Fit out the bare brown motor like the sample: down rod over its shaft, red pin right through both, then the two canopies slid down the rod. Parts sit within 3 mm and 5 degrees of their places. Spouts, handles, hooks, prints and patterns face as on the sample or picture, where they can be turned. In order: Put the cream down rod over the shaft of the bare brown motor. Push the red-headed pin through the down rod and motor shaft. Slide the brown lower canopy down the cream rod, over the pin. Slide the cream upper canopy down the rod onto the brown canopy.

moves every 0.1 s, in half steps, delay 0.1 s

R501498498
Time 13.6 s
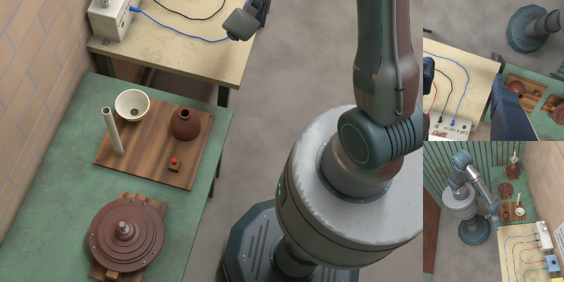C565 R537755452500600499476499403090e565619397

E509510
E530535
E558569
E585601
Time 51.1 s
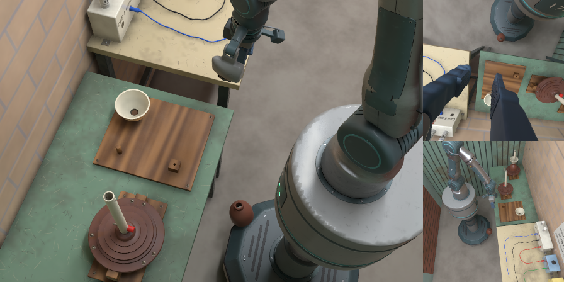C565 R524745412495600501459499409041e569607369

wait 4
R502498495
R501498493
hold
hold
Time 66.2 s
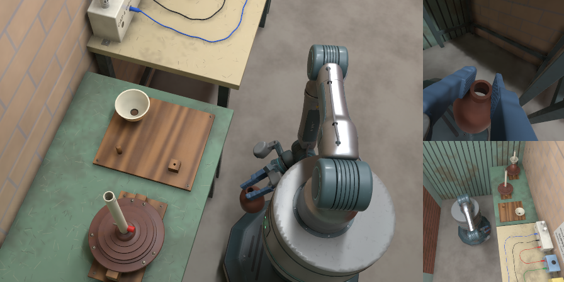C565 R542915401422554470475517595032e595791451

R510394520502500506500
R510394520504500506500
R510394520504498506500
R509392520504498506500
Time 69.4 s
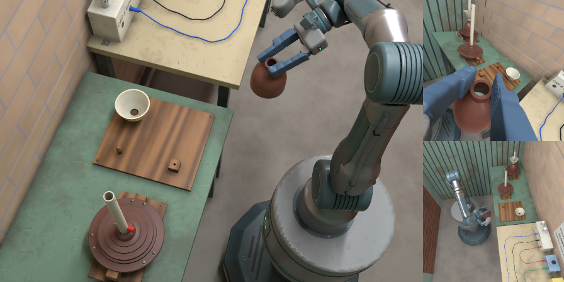C565 R537748420419544461456500590032e588677362

R435438442499488502500
R432446435501488503500
R431458429499490502500
R431466427499490502500
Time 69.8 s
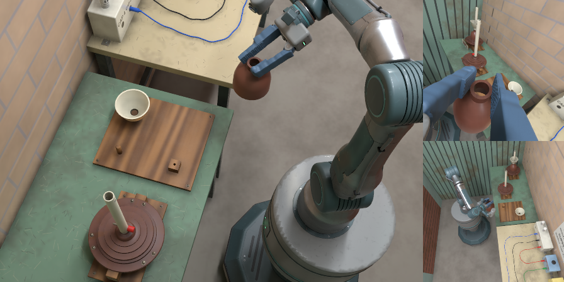C565 R524736409423544454448500586032e588676351

R430476422499490502500
R429482420501490503500
R430490420501492503500
R431494420499492502500
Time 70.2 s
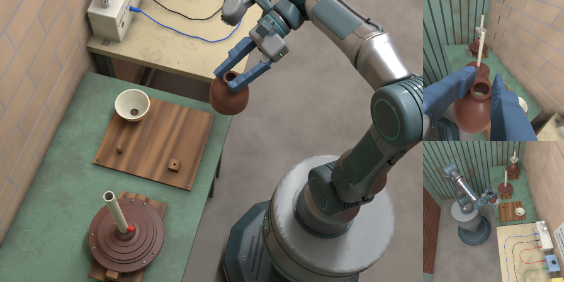C565 R509730394426543448442500582032e591676344

R431498420500492500500
R430500418500492500500
R431500418500492503500
R432500418499492502500
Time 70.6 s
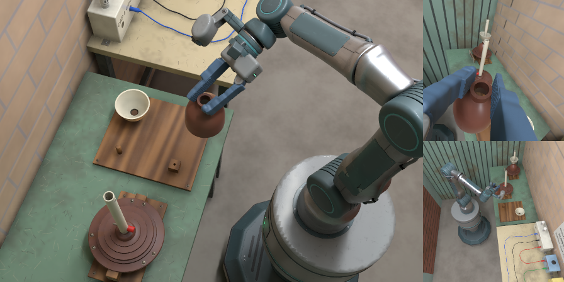C565 R495730378430544444437500578032e594676342

R431500420499492502500
R431500420500492500500
R432500422502492501500
R436498424502492501500
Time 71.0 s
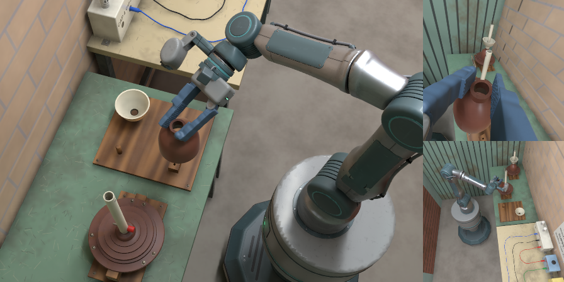C565 R481730362433543439433500574032e595676345

R443500435499492501500
R454500446499494501500
R468500464
R481498476500498500500
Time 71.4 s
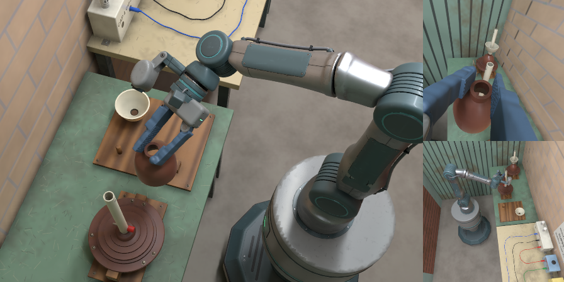C565 R469730348437543435429500570032e591676349

R491500489
hold
hold
hold
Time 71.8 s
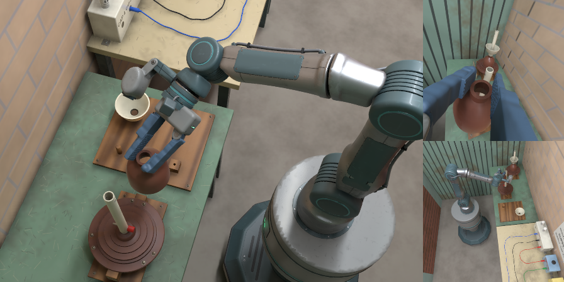C565 R466731345438543435428500569032e589676349

hold
hold
R501498501
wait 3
R503484500
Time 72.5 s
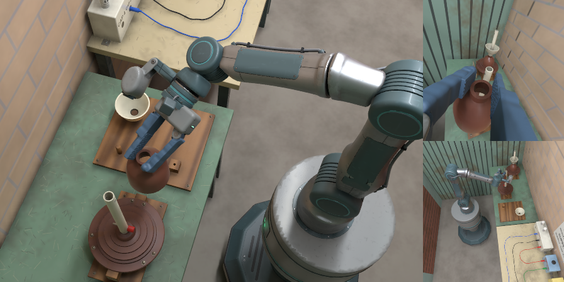C565 R466731345438543435428500569032e589676350

R503468500500500503500
R499442496
R490426487
R469430469
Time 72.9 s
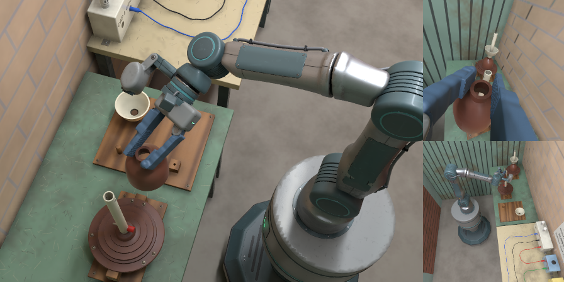C565 R466725345437542435428500569032e590676349

R447450451
R430478437
R427498434
R444528445
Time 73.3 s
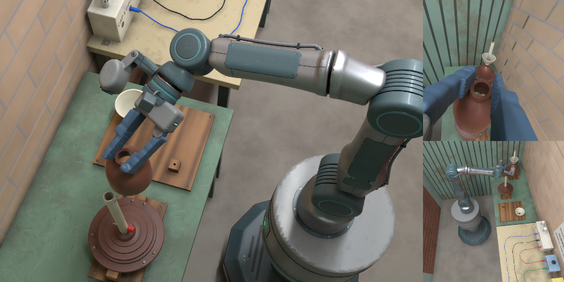C565 R457715337438543435428500569032e586676350

R464554463
R485574484
R497580494
R504568501
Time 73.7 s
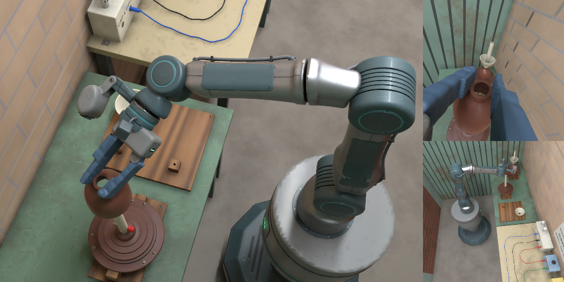C565 R447724328437543435428500569032e578676352

R504552501
R503536500
R503526500
R503520500
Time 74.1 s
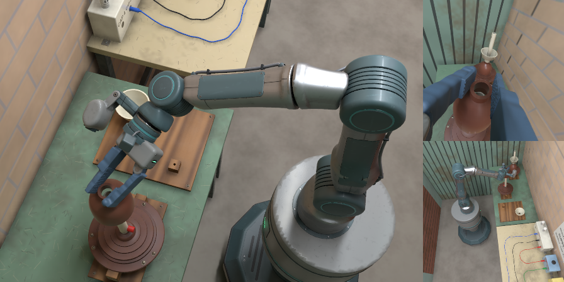C565 R447736329437542435428500569032e575677352

R503520500
R503532500
R503550500
R501566501
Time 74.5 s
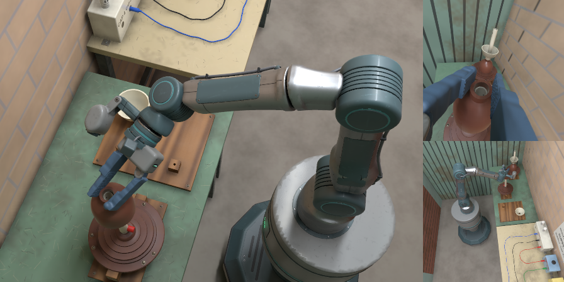C565 R448741328437542435428499569032e573677353

R501576501
R503580500
R503582500
R503582500
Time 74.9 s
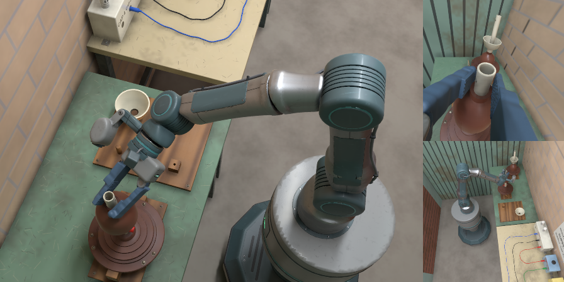C565 R447756329437542435428499570032e566678354

R503582500
R503582500
R504580499
R501570499
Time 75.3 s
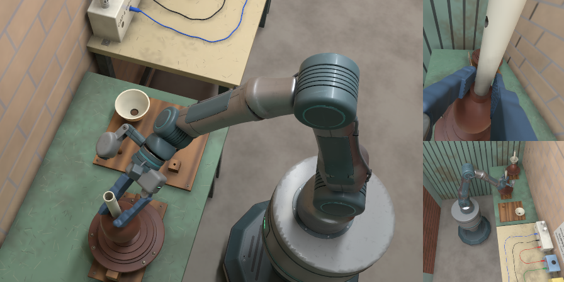C565 R447774329437542435428499570032e556682357

R503556500
R503538500
R503526500
R503516500
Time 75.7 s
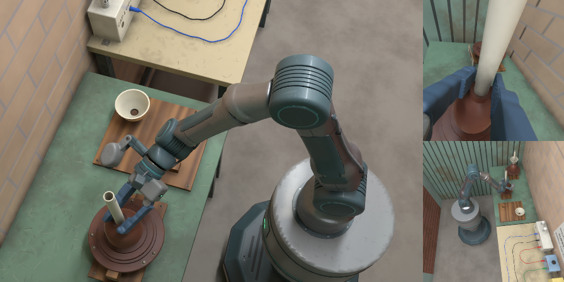C565 R447786329436542435428499570032e547685358

R501510501
R501504501
hold
hold
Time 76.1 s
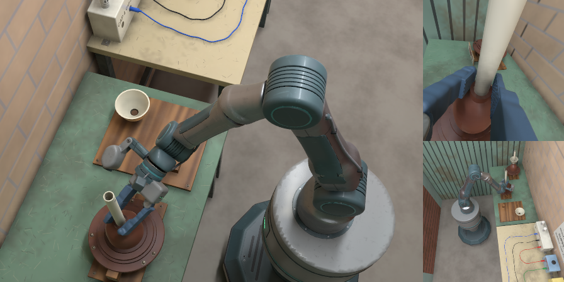C565 R447789329436542435428499570032e544686359

R501500499500500500519
hold
hold
hold
hold
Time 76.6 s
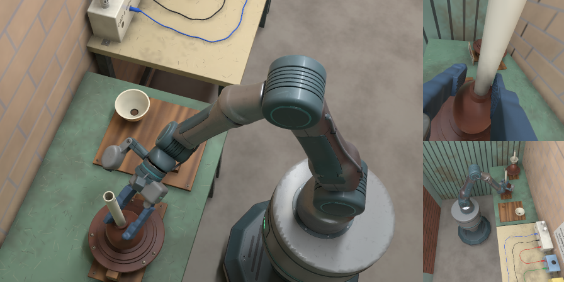C565 R447789329436542435428499570051e544686359

R503496500
R503494506
R504490513
R511486523
R522482531
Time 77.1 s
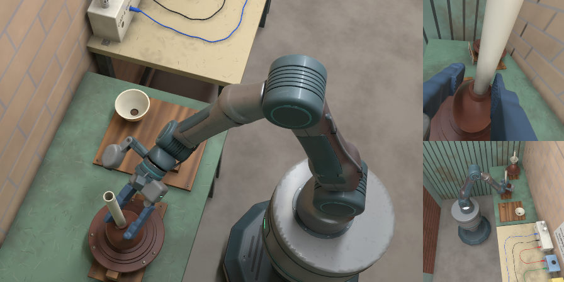C565 R447788330436542435429499570051e545686359

R528482534503500503500
R525486529508502503500
R520490527517504506500
R522490531525506510500
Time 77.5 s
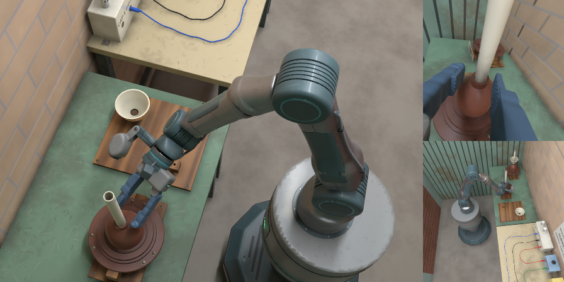C565 R451786336436543437429497570051e550684361

R524492542533506512500
R523494547537506511500
R518498554538506510497
R512504556539506507497
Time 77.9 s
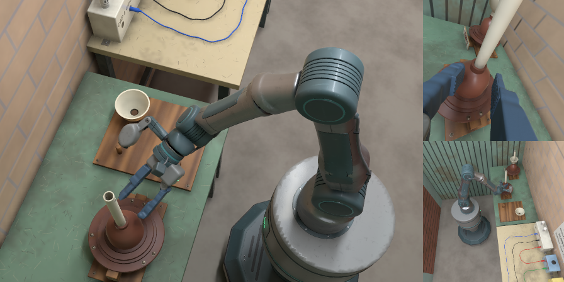C565 R456785344430550449433477570051e560680359

R506508560541504504500
R503512563542504503500
R502514565541504502500
R503516566540502500500
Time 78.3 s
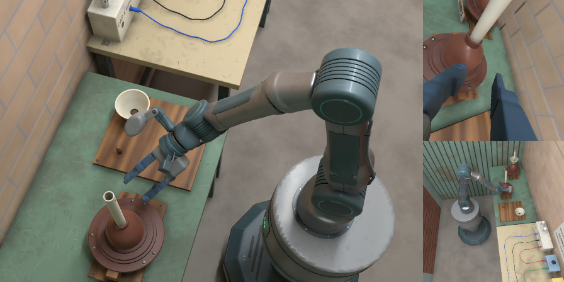C565 R457786356426559467436456563048e565679357

R501514566541502498496
R501514568541502496500
R502514566540500495500
R500514568539500491500
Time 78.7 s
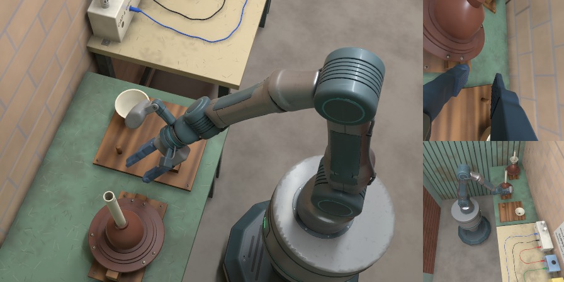C565 R457790370427566485436440549044e566679357

R500514568541500489497
R501514568540500487500
R503514567540498487500
R504512569538498486500
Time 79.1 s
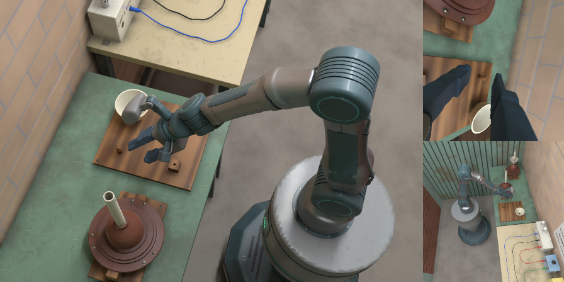C565 R457794383432573504431434531041e564679358

R505514569537498484497
R503512569537498482500
R502510567536496481500
R502510567536496479500
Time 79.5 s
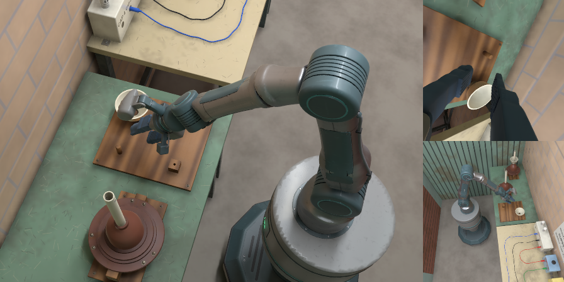C565 R458797397440577521423437513038e560681360

R503512567534498478497
R504512569532498477500
R505510566532496475500
R506510564530496476500
